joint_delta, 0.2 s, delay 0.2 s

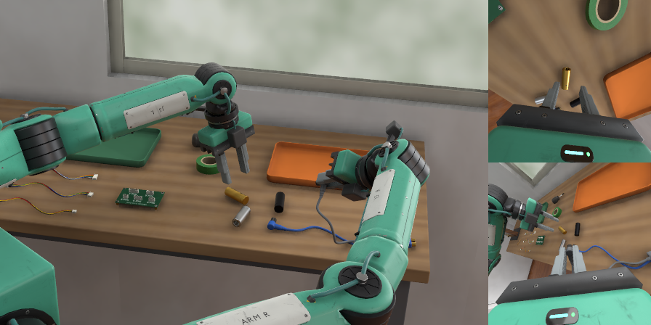R joints 86 19 -79 46 -50 62 -25, 830 -40 964, 15 83 -54, 70 -47 -53, 13. L joints 81 19 -62 47 -109 90 108, 829 199 884, 15 -16 -98, 98 -8 16, 41. Torso joints 519. Camera -263 -823 1736, 65 59 -48, 69 -73 3

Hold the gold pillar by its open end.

R500500500500500500500487 L486512516500517497524500
